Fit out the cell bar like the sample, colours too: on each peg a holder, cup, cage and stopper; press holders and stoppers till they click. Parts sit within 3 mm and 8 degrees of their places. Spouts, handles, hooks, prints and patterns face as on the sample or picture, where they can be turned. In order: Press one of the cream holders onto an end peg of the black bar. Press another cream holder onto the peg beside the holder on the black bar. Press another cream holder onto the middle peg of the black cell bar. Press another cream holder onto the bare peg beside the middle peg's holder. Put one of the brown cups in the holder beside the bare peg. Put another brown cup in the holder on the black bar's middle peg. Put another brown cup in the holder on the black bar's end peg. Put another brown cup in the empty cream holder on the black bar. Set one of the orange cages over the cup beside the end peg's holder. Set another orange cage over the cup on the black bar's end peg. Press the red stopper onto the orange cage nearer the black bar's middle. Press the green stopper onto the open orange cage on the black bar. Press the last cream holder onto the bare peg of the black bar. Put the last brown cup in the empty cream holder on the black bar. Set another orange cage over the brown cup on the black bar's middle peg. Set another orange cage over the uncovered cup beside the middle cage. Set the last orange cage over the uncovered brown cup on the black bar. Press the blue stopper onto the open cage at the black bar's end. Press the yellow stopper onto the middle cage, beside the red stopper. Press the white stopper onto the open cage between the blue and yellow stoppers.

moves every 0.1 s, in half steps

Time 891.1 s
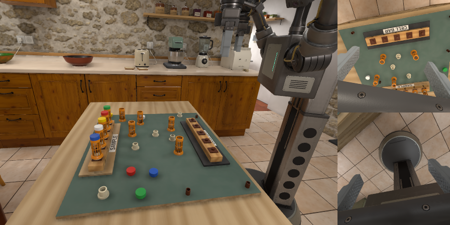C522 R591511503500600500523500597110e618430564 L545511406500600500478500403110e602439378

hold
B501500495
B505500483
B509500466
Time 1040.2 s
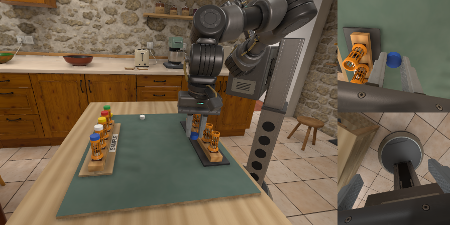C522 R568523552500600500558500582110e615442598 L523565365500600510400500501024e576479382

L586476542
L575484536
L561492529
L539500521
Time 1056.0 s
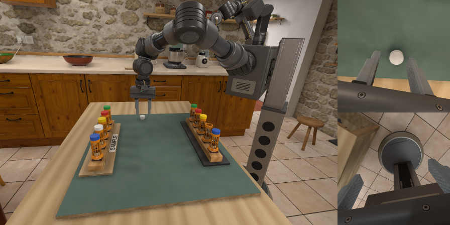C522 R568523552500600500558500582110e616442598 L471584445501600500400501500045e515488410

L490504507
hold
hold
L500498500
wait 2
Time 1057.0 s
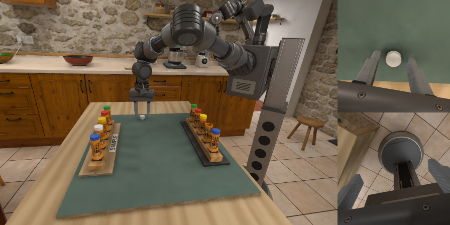C522 R568523552500600500558500582110e616442598 L470588445500600500400500501045e513489411

L499508502
hold
L502500501
hold
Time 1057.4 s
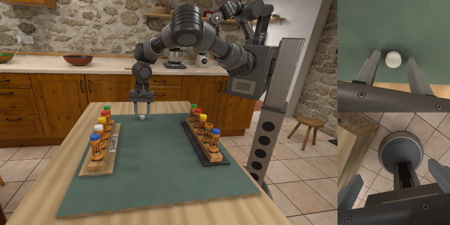C522 R568523552500600500558500582110e616442598 L470589446500600500400500501045e513490412

L500500500500500500460
L500500500500500500460
L500500500500500500460
L500500500500500500471
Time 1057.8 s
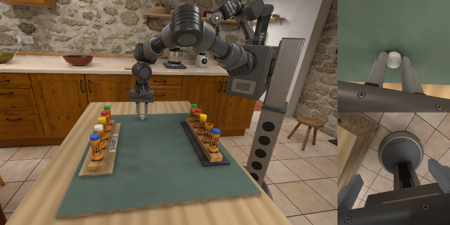C522 R568523552500600500558500582110e616442598 L470589446500600500400500501024e513490412

hold
hold
L503496500
L504486498
L510474493
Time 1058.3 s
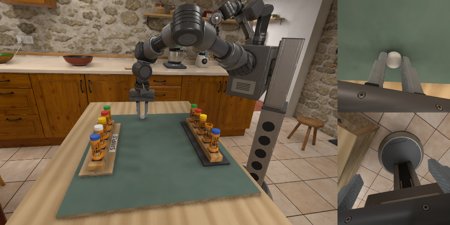C522 R568523552500600500558500582110e616442598 L471587445500600500400500501024e513490411

L530460475
L553450454e558488443
L568448440e575468443
L578452433e586458449
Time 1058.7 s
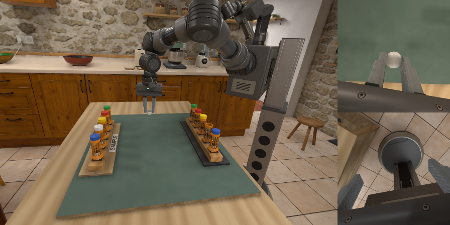C522 R568523552500600500558500582110e615443598 L480579437499600500400499501024e524486401

L580458430e595458450
L582462431e598460457
L583464429
L584466427
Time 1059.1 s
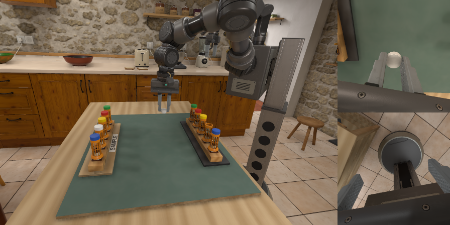C522 R568523552500600500558500582110e615442598 L499570421499600500400499501024e545477392

L584468427e609474472
L582470426e610480478
L582474426e608480487
L584476425
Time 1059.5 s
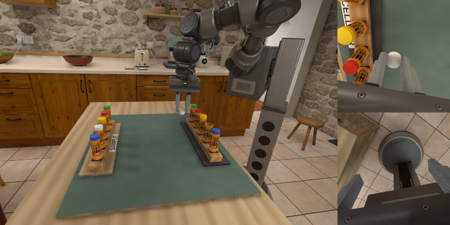C522 R568523552500600500558500582110e616443598 L516564405500600500400500501024e569473387

L584478427
L583482429
L573490436
L559498449e564508499
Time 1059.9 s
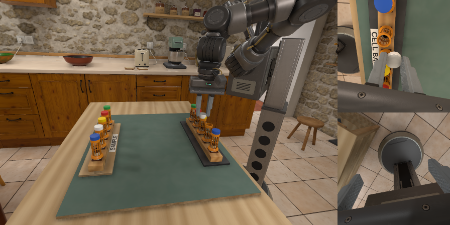C522 R568523552500600500558500582110e616443598 L533561391500600500400500501024e590470388

L538506468e539518491
L520512482e520518490
L507508493
L501502498
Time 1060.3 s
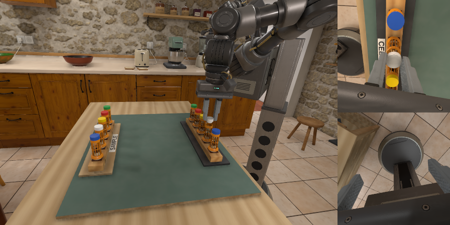C522 R568523552500600500558500582110e615442598 L537563388500600500400500501024e596473386

hold
hold
L501506498
L500514497
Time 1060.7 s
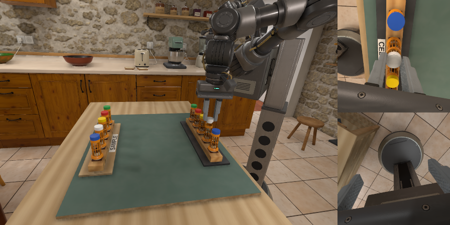C522 R568523552500600500558500582110e615442598 L537563388500600500400500501024e596474386

L500516500
L499514502
L499510502
L500508500
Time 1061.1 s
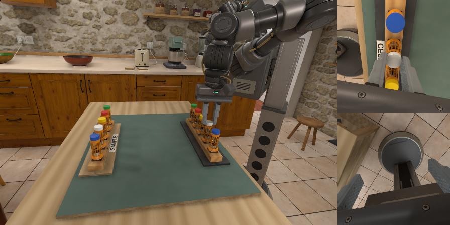C522 R568523552500600500558500582110e615442598 L537566388500600500400500501024e595475385

hold
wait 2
L500508500
L500516500
L500524500
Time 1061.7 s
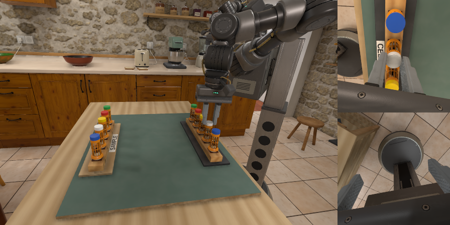C522 R568523552500600500558500582110e615442598 L537566388500600500400500500024e595476384

L500530500
hold
hold
L500516497
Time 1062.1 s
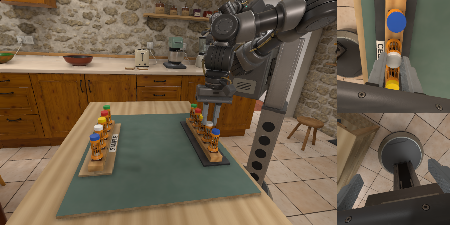C522 R569523553500600500558501582110e615442598 L537567388499600499400499500024e595476384

L500504497
L500502497
hold
hold
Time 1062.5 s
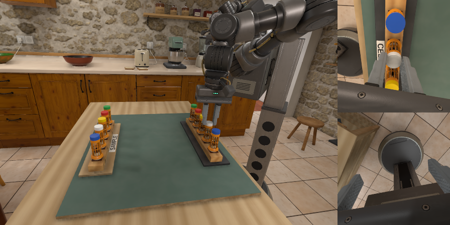C522 R568523552500600500558500582110e615442598 L537567388500600500400500501024e595476385

hold
L500502500500500500540
L500502500500500500540
L500502500500500500540
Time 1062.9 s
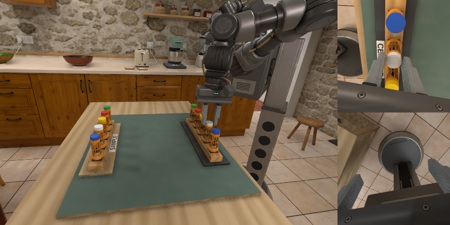C522 R568523552500600500558500582110e615442598 L537567388500600500400500501028e595476385

L500500500500500500540
L502498501500500500540
L502500501500500500540
L500500500500500500540
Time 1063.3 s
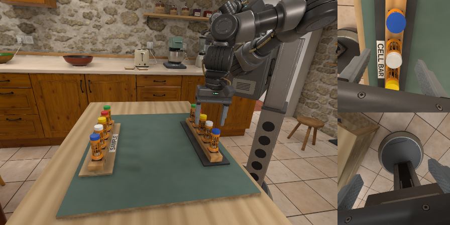C522 R568523552500600500558500582110e615442598 L537567388500600500400500501082e595476385

L500500500500500500528
hold
hold
L500498500
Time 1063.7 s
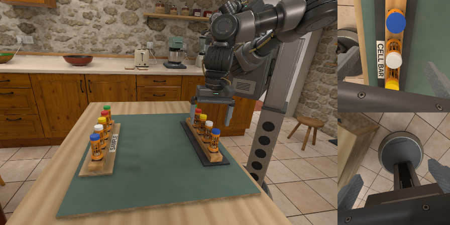C522 R568523552500600500558500582110e615442598 L537567388500600500400500501110e595476385

L500488500
L498472499
L494450495e505484511
L484432491e499486509
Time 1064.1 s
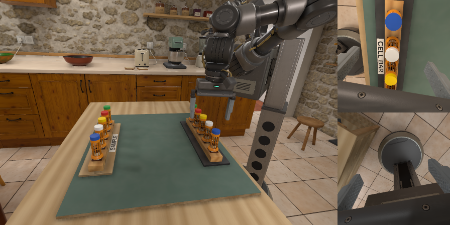C522 R568523552500600500558500582110e615442598 L536559387500600500400500500110e596473386

L471422482e482474514
L459420475e465460524
L456428476e460458525
L462442478
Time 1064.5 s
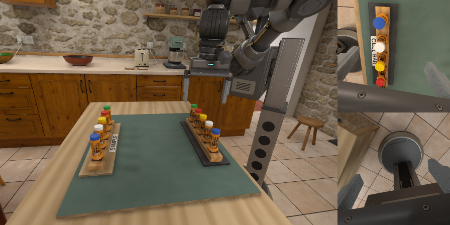C522 R568523552500600500558500582110e616442598 L528543382500600501400500501110e590466390

L474460484
L485476490e480478518
L492490494e490484515
Le495492506
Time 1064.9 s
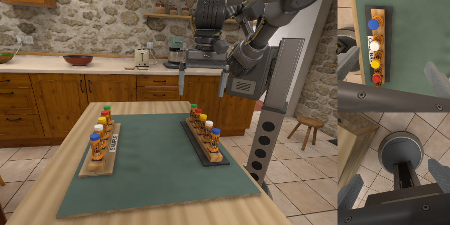C522 R568523552500600500558500582110e616442598 L525539380500600501400500500110e586462394

hold
hold
L502500501
hold
hold
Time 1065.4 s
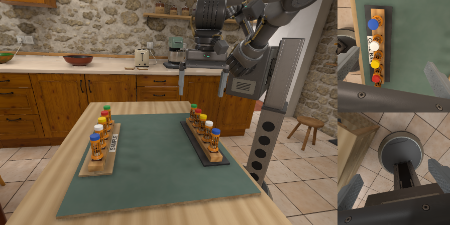C522 R568523552500600500558500582110e615442598 L525539380500600500400500501110e586461394

hold
hold
hold
hold
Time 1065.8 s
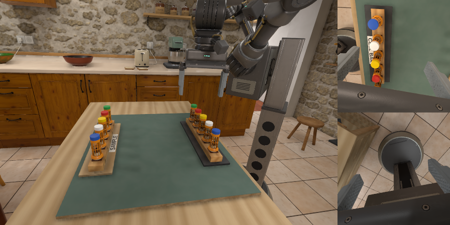C522 R568523552500600500558500582110e615442598 L525539380500600500400500501110e586461394

hold
hold
hold
hold
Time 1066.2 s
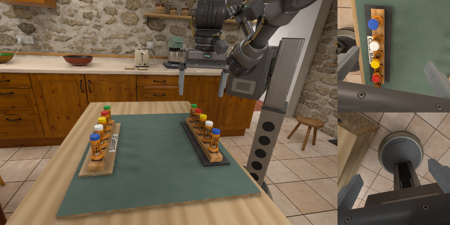C522 R568523552500600500558500582110e615442598 L525539380500600500400500501110e586461394

done
